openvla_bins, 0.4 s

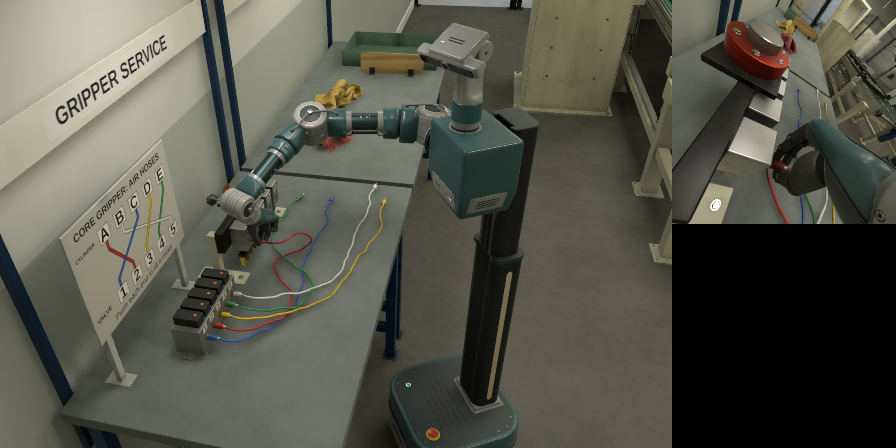R -221 44 1753, 1 80 60, 44 -54 71, 8, tips 15 33 124, 24 56 126, 6 57 125, -10 43 56, -22 42 51. Base. Camera 1164, -4 -81 -58

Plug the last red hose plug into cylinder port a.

122 127 128 129 127 130 0 128 130 127 128 127 128 128 128 128 128 128 128 128 128 128 128 128 128
